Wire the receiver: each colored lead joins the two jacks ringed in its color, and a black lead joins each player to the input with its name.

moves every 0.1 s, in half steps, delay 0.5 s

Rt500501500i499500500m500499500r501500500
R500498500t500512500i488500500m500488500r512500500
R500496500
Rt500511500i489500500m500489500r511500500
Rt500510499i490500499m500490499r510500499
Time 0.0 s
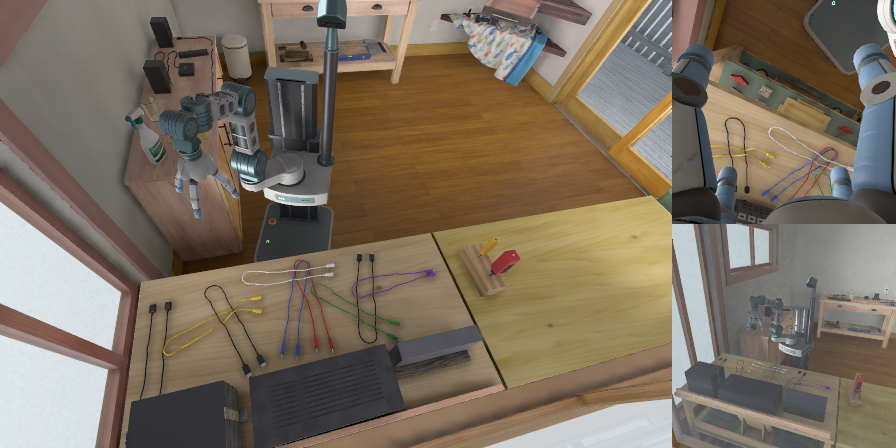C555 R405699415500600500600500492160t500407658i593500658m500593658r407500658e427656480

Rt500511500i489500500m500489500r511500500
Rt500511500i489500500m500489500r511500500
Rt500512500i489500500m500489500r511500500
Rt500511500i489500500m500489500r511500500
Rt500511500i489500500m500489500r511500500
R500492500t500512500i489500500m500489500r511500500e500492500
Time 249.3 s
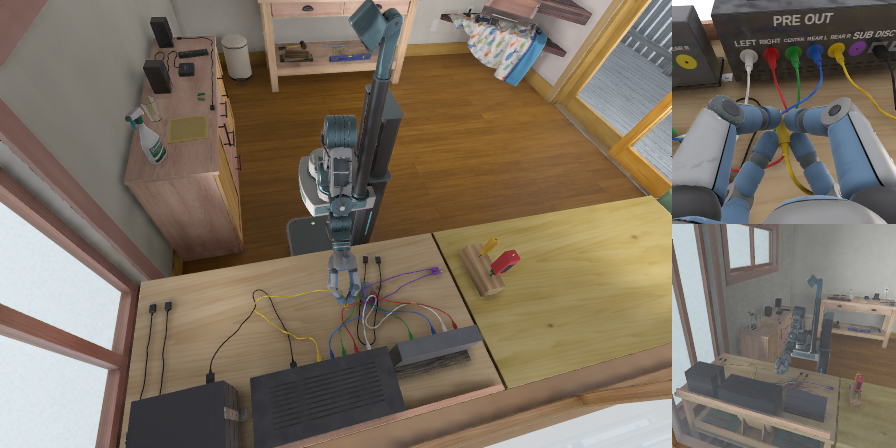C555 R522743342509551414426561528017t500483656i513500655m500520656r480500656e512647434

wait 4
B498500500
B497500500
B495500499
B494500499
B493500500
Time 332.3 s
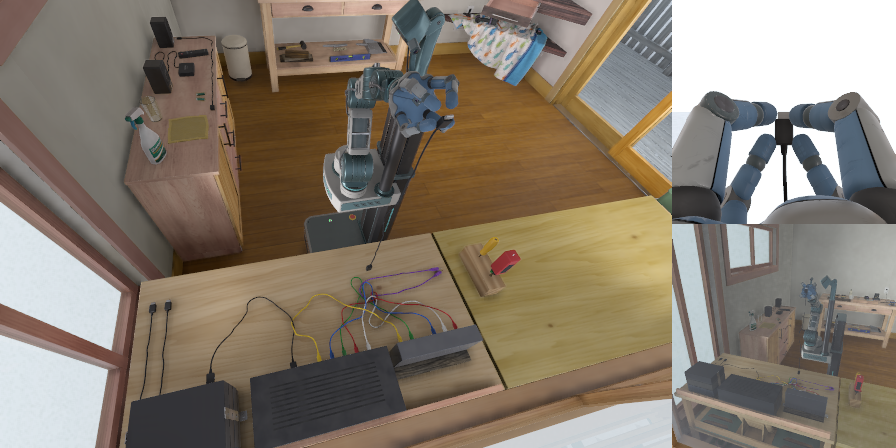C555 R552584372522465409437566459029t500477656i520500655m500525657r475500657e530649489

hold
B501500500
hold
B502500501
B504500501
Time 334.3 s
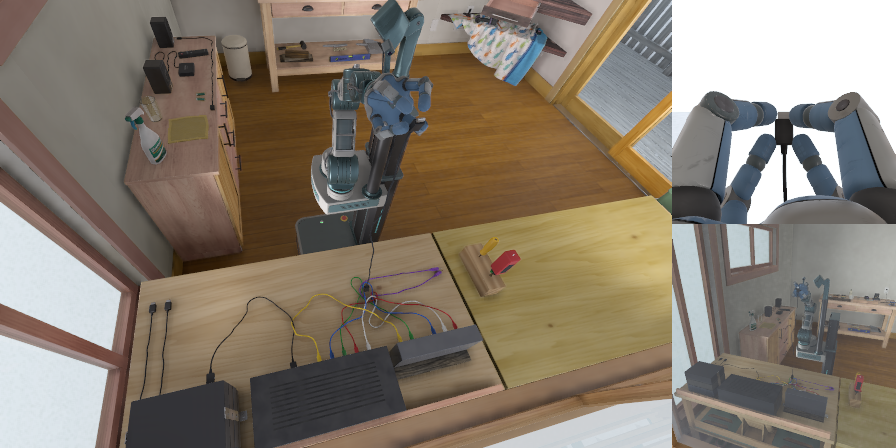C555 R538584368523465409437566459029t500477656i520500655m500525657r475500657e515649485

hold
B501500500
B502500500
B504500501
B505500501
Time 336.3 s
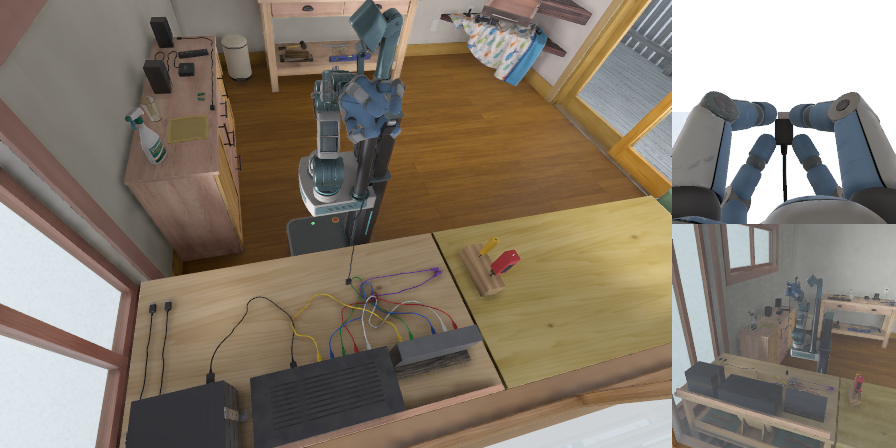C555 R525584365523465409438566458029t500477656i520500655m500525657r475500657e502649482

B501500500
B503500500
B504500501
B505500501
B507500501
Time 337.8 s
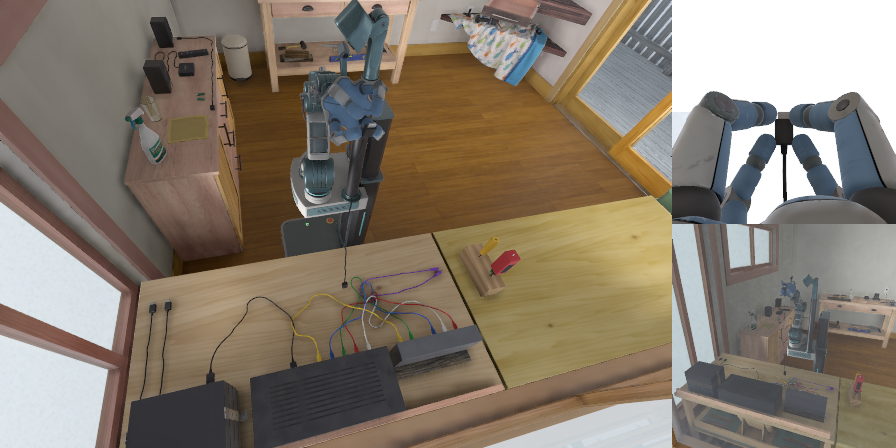C555 R517584363524465409438566458029t500477656i520500655m500525657r475500657e493649480

B506500501
B504500500
hold
hold
B502500500
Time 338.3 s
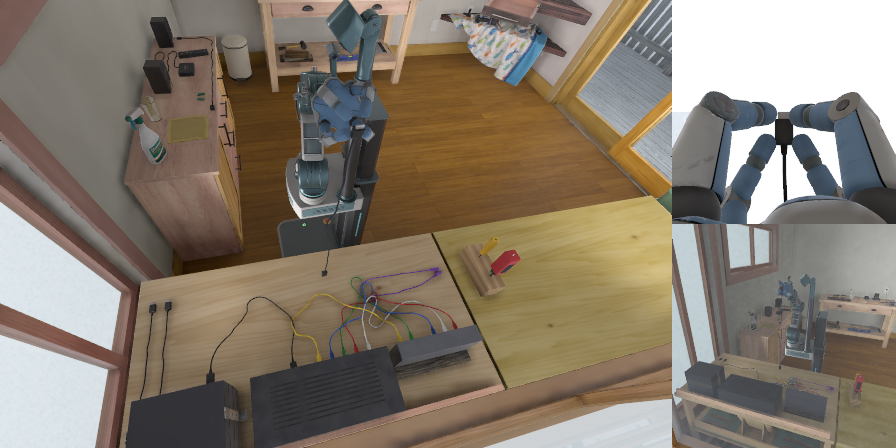C555 R512584362524465409438566458029t500477656i520500655m500525657r475500657e488649479

B504500500
B505500501
B507500501
B508500501
B509500500
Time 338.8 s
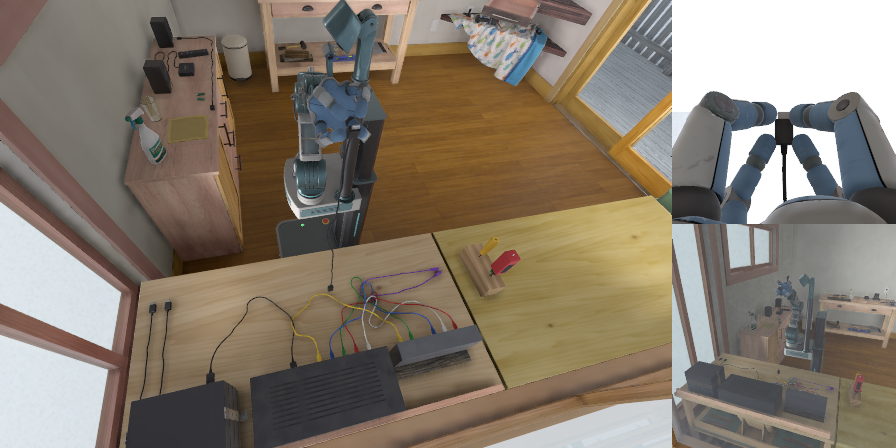C555 R510584361524465409438566458029t500477656i520500655m500525657r475500657e486649478

B510500500
B510500500
B509500501
B507500501
B506500501
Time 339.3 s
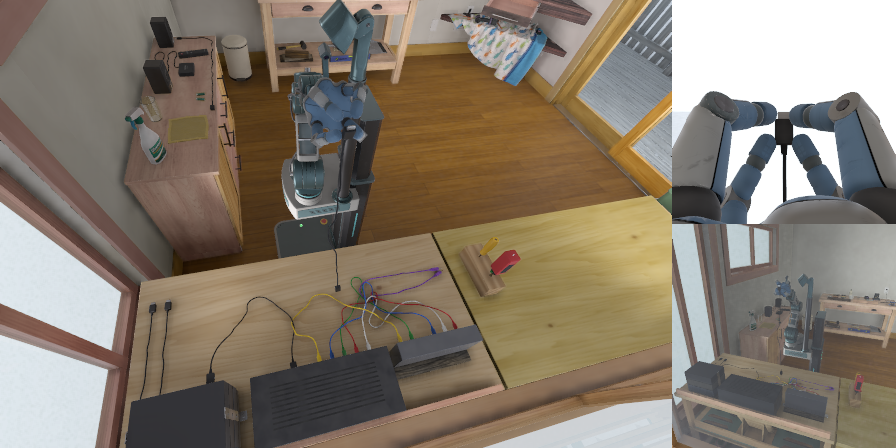C555 R507584361524465409438566458029t500477656i520500655m500525657r475500657e482649477

B504500500
B502500500
hold
hold
hold
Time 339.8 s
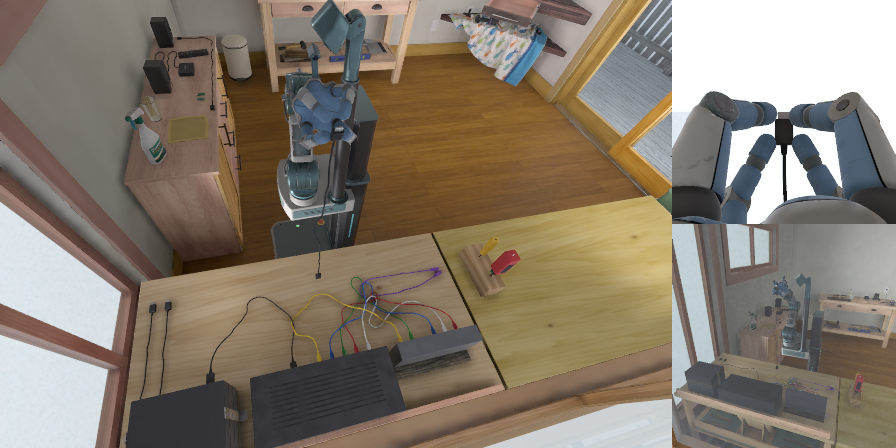C555 R503584360524465409438566458029t500477656i520500655m500525657r475500657e478649476

hold
hold
hold
hold
R489494527498500499500
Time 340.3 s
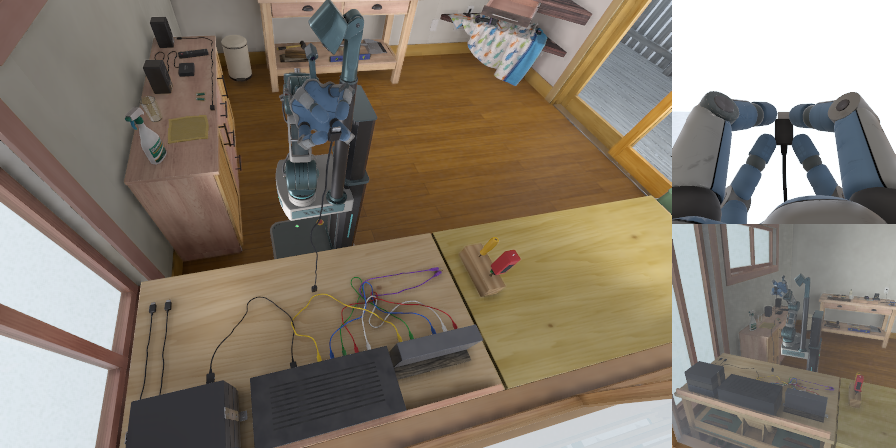C555 R502584359524465409438566458029t500477656i520500655m500525657r475500657e477649476

R479492554496502499500
R467498580498502499500
R461516584504504501500
R462550559516504505500
R467580530527504508500
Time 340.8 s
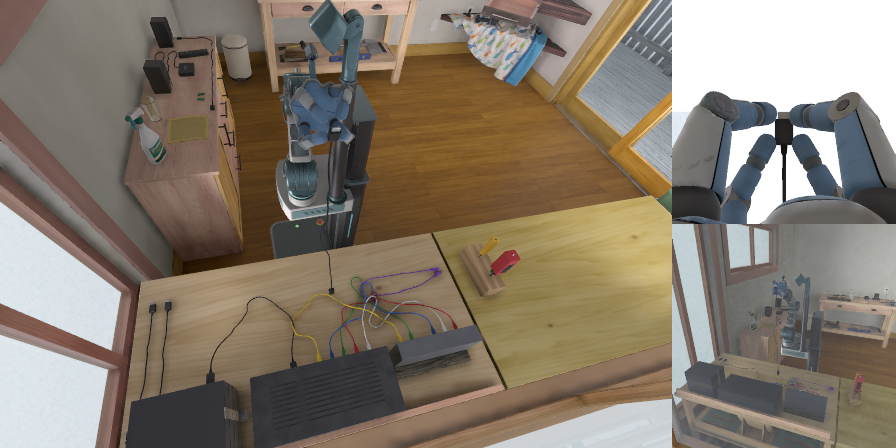C555 R502584360524465409438566458029t500477656i520500655m500525657r475500657e477650477

R462596506531506506500
R454596498531506506500
R442590496528508506500e483514522
R432584493526510505500
R428580493522512504500
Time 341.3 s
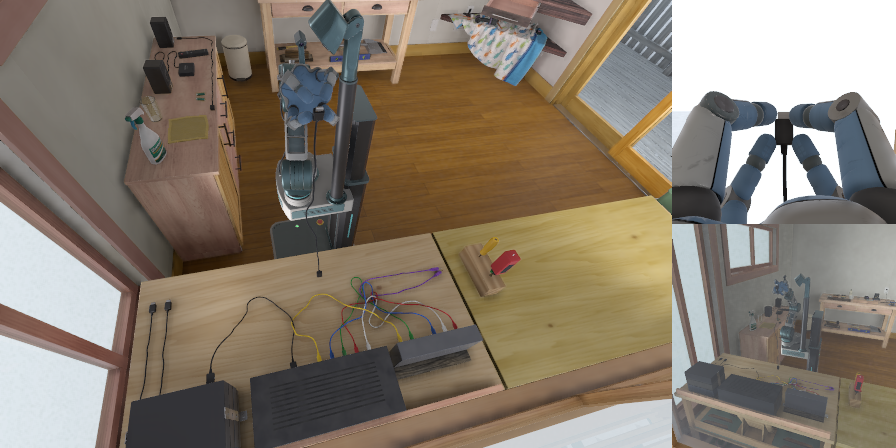C555 R494588376522468408437567461029t500477656i520500655m500525657r475500657e474657489

R425576493520512503500
R422574493520512503500
R422572493522512501500
R422574491522512501500
R422574491522512501500
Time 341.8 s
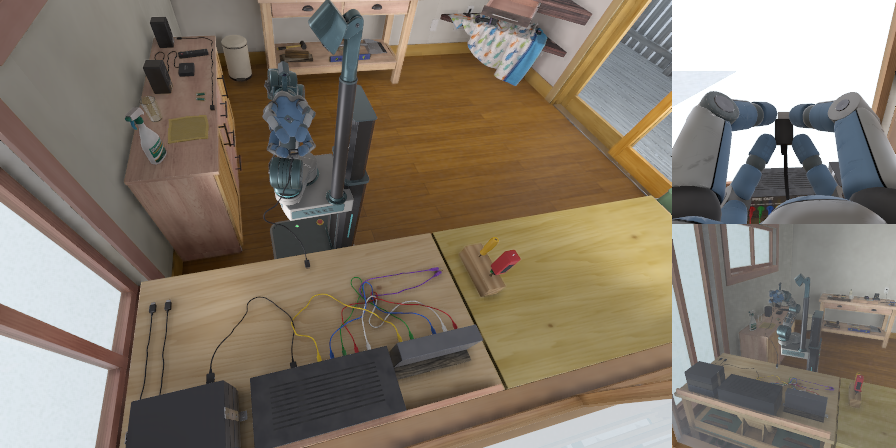C555 R481612376517492402431570483029t500477656i520500655m500525657r475500657e469662496

R422574491520512500500
R423574492520512500500
R431580485520510500500
R443586476520508500500e503478477
R464590462517504501500
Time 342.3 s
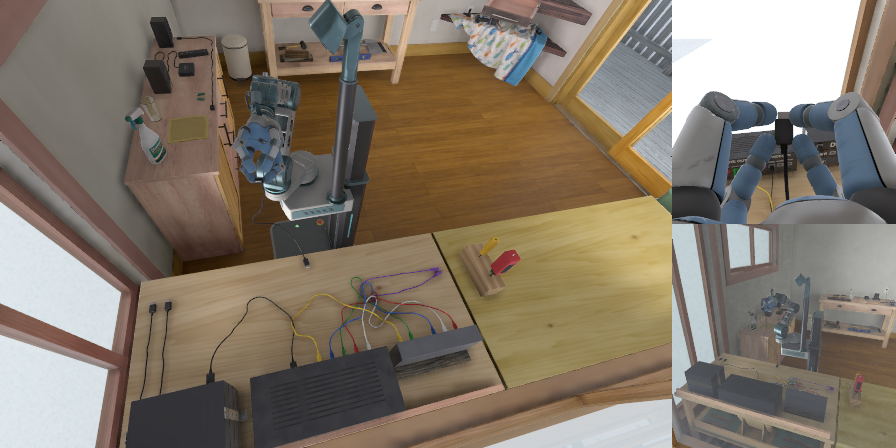C555 R458635374506513401429570505029t500477656i520500655m500525657r475500657e463661500

R484592452516502499500
R505590444513498500500
R520586440512494501500
R530584437510494500500
R531582436510494500500
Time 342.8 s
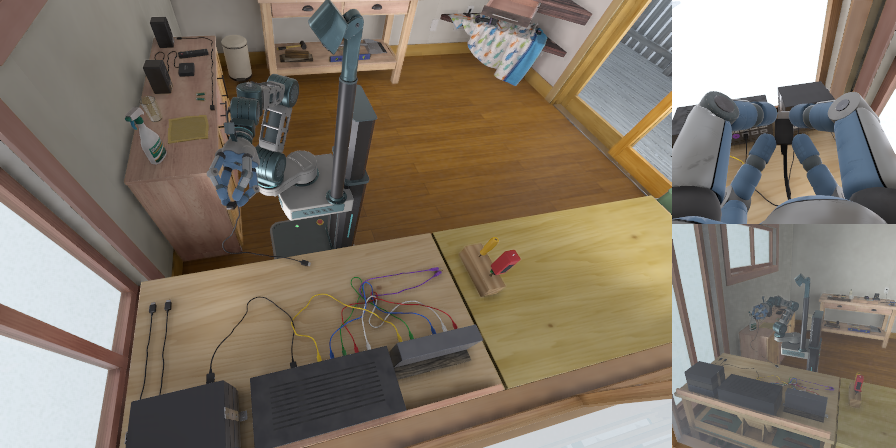C555 R441656370497530405430568523029t500477656i520500655m500525657r475500657e462656496

R534582435510492500500
R534582435509492502500
R531582436507494500500
R533582434507494500500
R533582434510492500500
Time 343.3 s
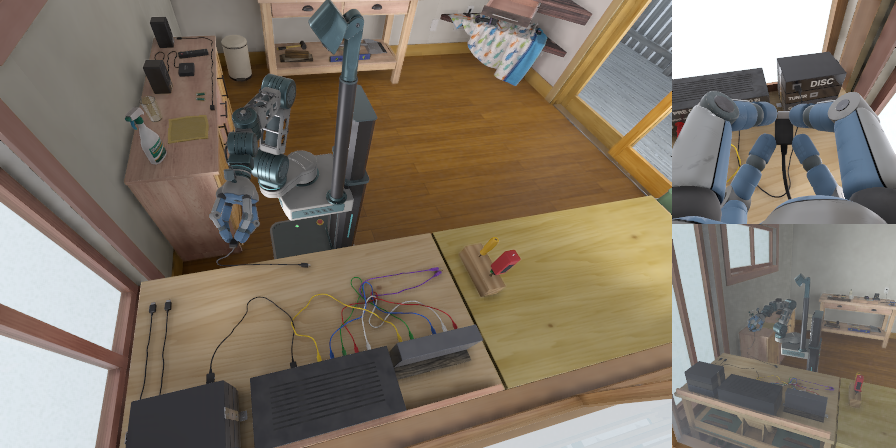C555 R443677356500539408429565527029t500477656i520500655m500525657r475500657e460650486

R534582435510492500500
R534580435509492502500
R534580435509492502500
R533580434507492500500
R533580434507494500500
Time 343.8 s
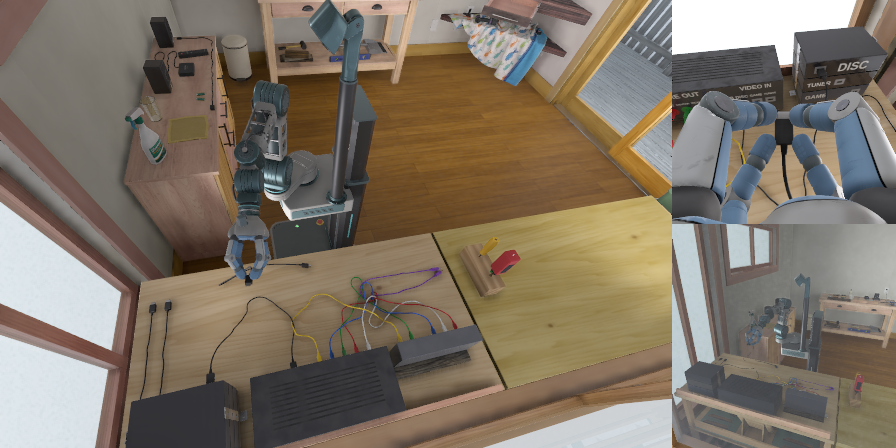C555 R452701338506548412427562528029t500477656i520500655m500525657r475500657e457644458

R534582435509494502500
R534582435509492502500
R533580434509492502500
R530578435506494502500
R528566446506494502500
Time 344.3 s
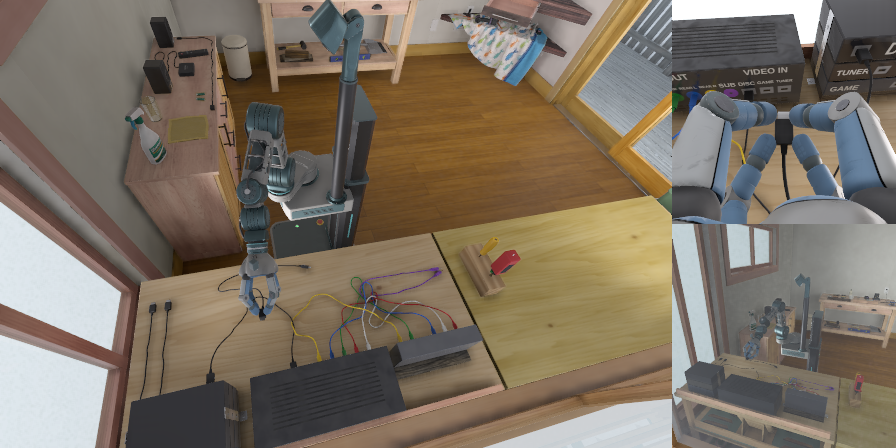C555 R461723321512555417425559529029t500477656i520500655m500525657r475500657e457647431

R522548459504496501500
R510524477
hold
R500498500
hold
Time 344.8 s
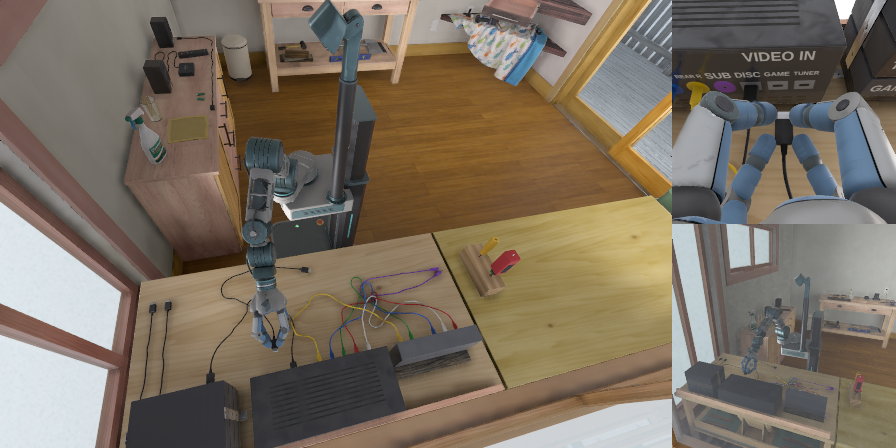C555 R468743306516561423422556529029t500477656i520500655m500525657r475500657e458657412

R501500498500498500500
R500500500
R499498502500500500500
R500498500
hold
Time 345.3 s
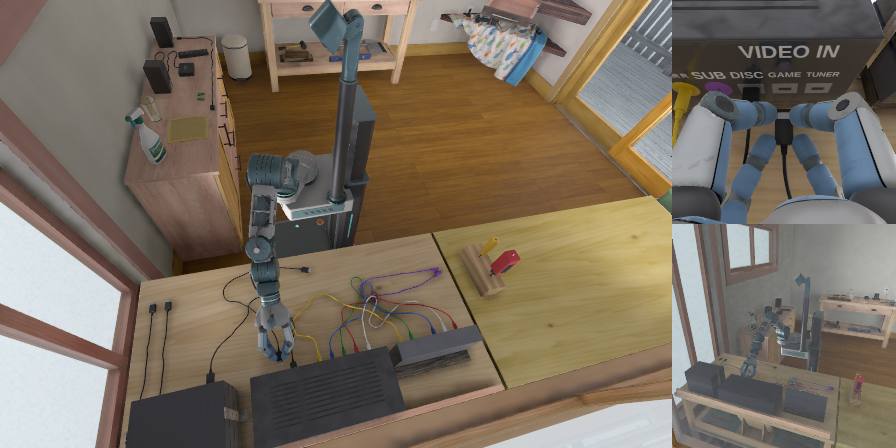C555 R471749301517563424421555528029t500477656i520500655m500525657r475500657e460662405

hold
hold
hold
hold
R502500491
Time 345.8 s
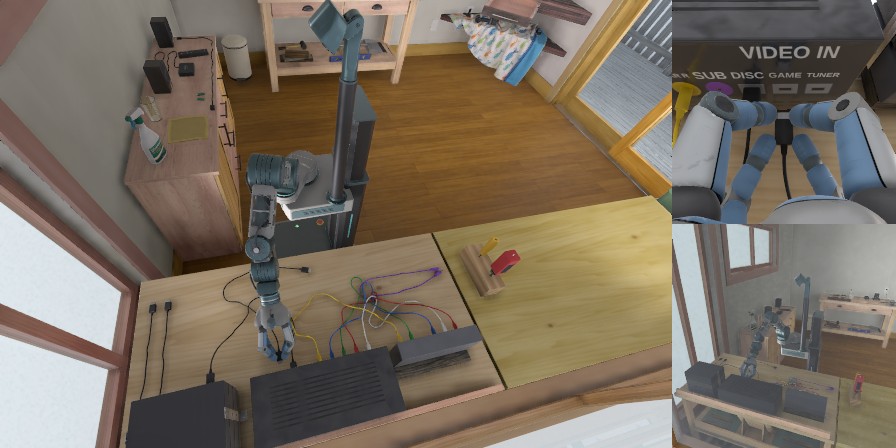C555 R471749301517563424421555528029t500477656i520500655m500525657r475500657e460662405

R502498481
R502498474
R501498478
R501500488498500499500
hold
R500498500
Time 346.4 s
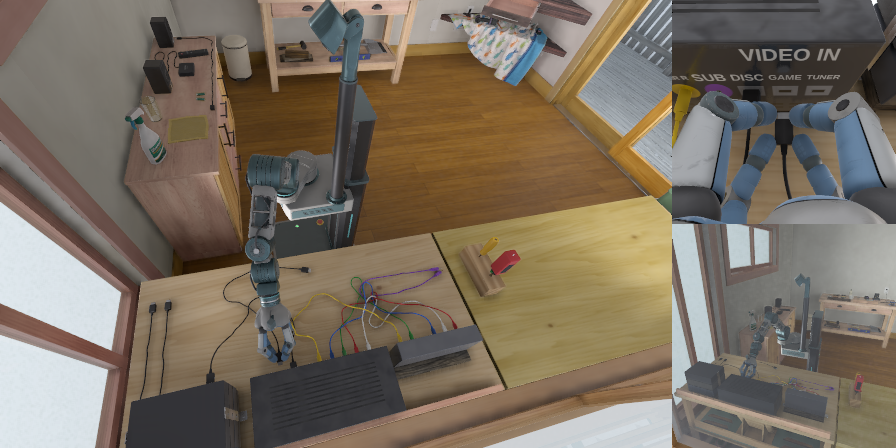C555 R471749299517563424421555528029t500477656i520500655m500525657r475500657e460663404

hold
hold
hold
hold
hold
hold
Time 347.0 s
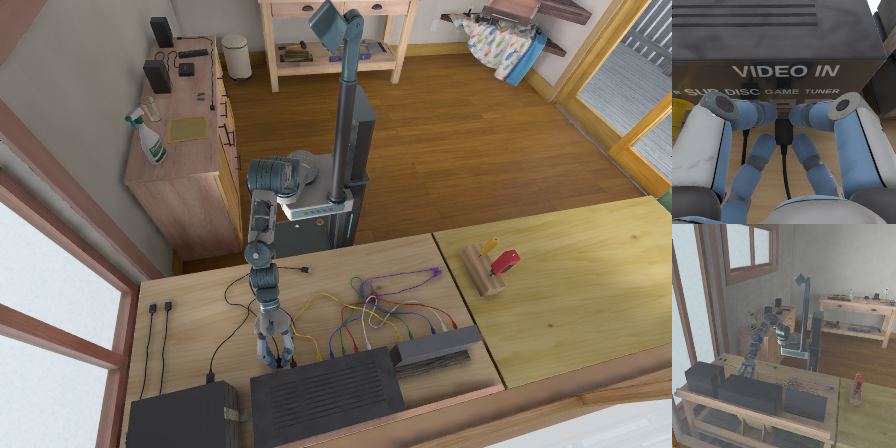C555 R472749296518563424422555528029t500477656i520500655m500525657r475500657e460665402

R503500492
R507500488
R505500486
R503500490
R500498493
R502500494
hold
R501500496
hold
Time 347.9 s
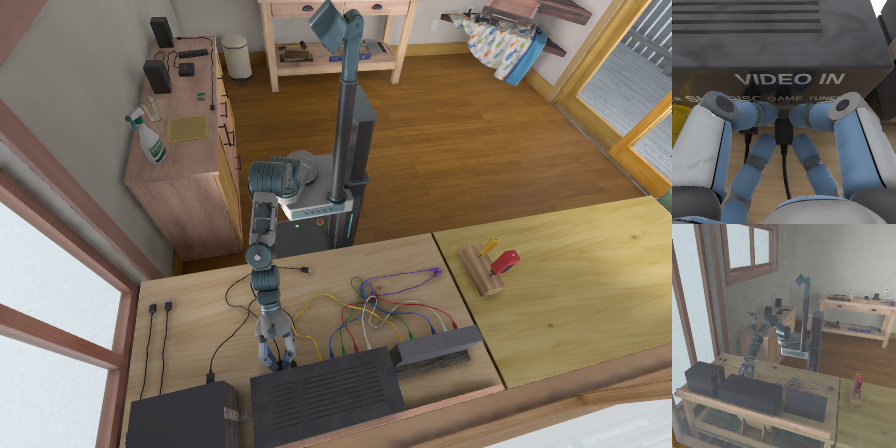C555 R473749293518563424421555527029t500477656i520500655m500525657r475500657e461666401

hold
hold
hold
hold
hold
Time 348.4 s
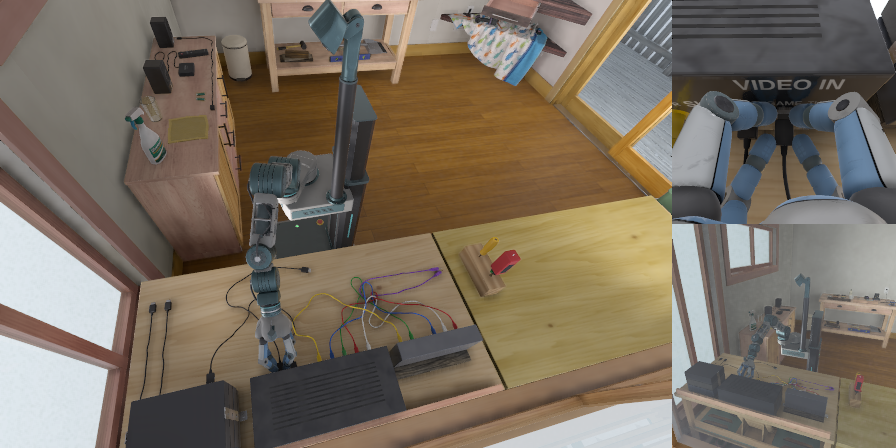C555 R473749292517563424422555528029t500477656i520500655m500525657r475500657e461667400

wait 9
R500500500488500499500t500502499i497500499m500493497r507500497
R500498500478500496500t500510495i486500493m500482491r518500491
R500498500476498495500t500517490i475500485m500470483r530500483
R502498497479498494500t500517490i475500483m500468480r532500480
R503500492487500497500t500510494i484500489
R507498488493500500500t500503499i495500497m500476487r524500487
R509498484t500497502i503500502m500484493r516500493
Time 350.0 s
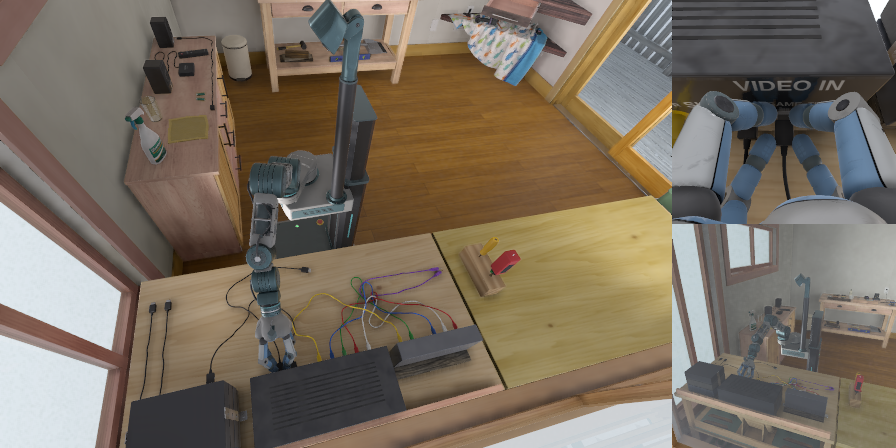C555 R473749293518559421422557525027t500478656i519500655m500525656r476500656e460667401

R511498483t500493504i509500505m500492497r508500497
R512500481t500502500i498500499m500480491r520500491
R511500483t500512493i484500490m500468481r532500481
R511500483t500515492i481500487m500466480r533500480
R512500484t500511494i486500490m500468481r532500481
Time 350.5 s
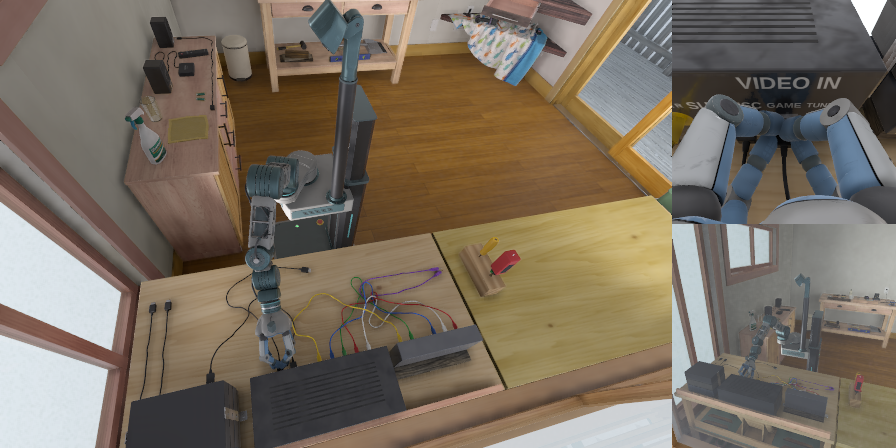C555 R473749292519550415423561518016t500488650i506500648m500523655r478500655e459668400

Rt500508496i490500493m500470483r530500483
Rt500507496i491500494m500471484r528500484
Rt500506497i492500496m500472486r527500486
R510502487t500504498i495500498m500475488r524500488
R507502490t500496502i506500503m500487495r512500495
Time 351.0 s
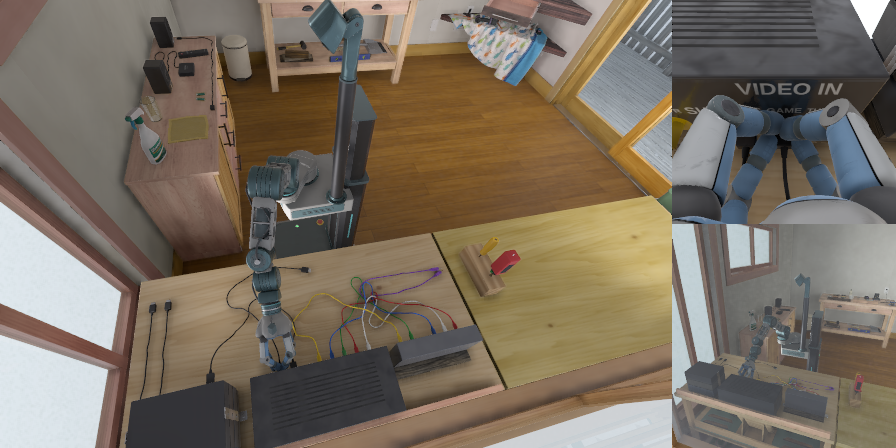C555 R473749291519550415423561519016t500488651i505500648m500523655r478500655e459669399

R506502492t500486504i519500507m500501500r498500500
R504502495t500484505i523500508m500506502r493500502
R502502497t500487504m500507502r493500502
R501502498t500487505i512500504m500506502r493500502
R499502512t500487504i512500504r493500502
R493502535t500487504i512500503m500501500
R490492550504500501500t500490503i508500502m500499500r496500501
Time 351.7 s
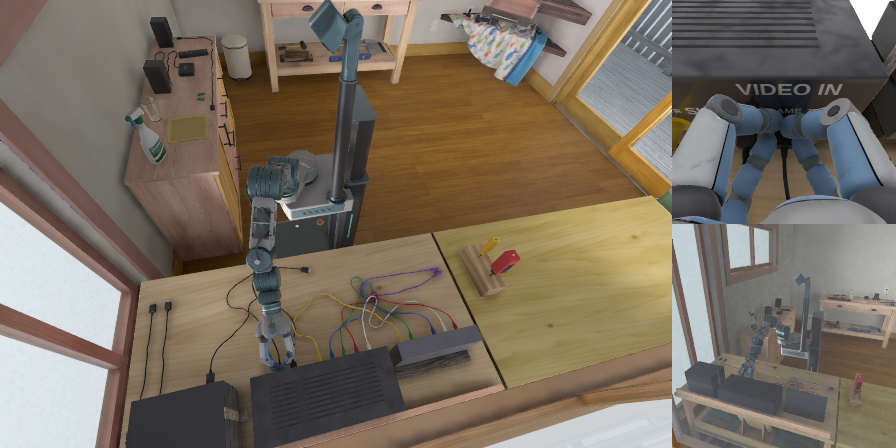C555 R473749291519549415423561518022t500483654i510500651m500524656r477500656e459669399

R487474553516500502500t500500501i501500500
R488462546524500505500t500504499i498500500r501500500
R488460542528500506500i497500500r503500500
R491468531522500504500t500503499
R495482516
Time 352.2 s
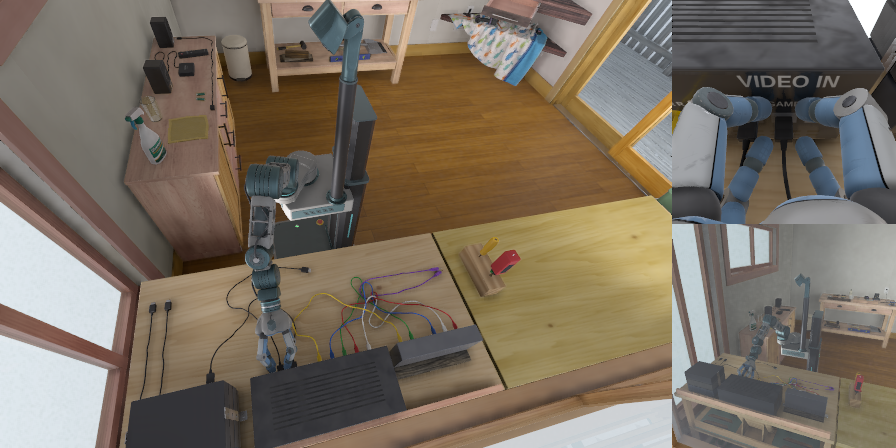C555 R472749294520549415423562517043t500468658i530500658m500531658r469500658e458667401

R499496504504500501500
hold
hold
R502512494t500505500i495500500m500495500r505500500
R504528485502500501500t500506498i491500497m500492497r509500497
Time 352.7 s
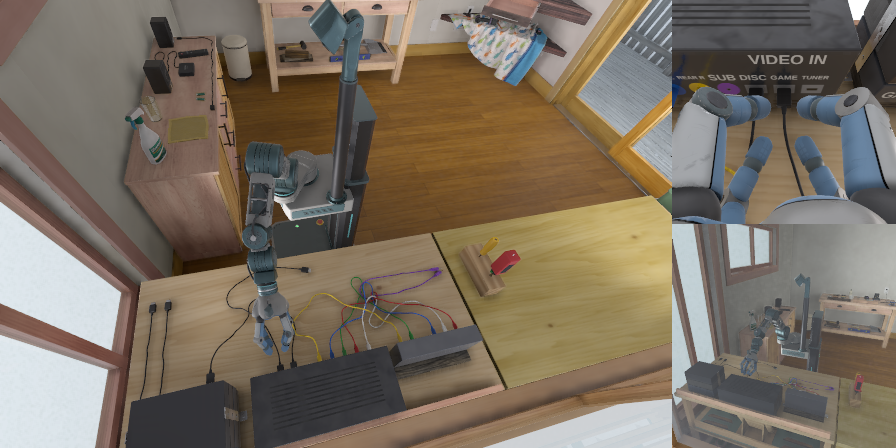C555 R469741306518563425421555528041t500470658i530500658m500530658r470500658e458656413

R507542478t500505500i495500500m500496500r504500500
R507546475502500501500t500507497i490500496m500490496r511500496
R506542479t500499501i501500501m500501501r499500501
R502534484t500499501
R501524488500500500500m500504502
